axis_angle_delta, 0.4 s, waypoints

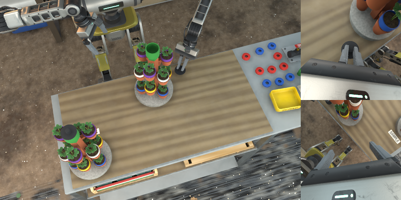R 296 -90 321, 17 30 -94, 86 -51 0, 109. L 375 274 59, 41 -42 -81, -71 -70 0, 15. Base. Camera 1114 -66 1325, -43 10 -90, 27 96 -3

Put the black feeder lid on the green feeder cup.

right position: 0.0 0.0 0.0; rotation: -0.94 0.32 0.11 0.1
left position: 0.0 -0.2 15.9; rotation: 0.56 0.29 -0.78 0.1; gripper: 1.1
base: 0.0 0.0 0.0
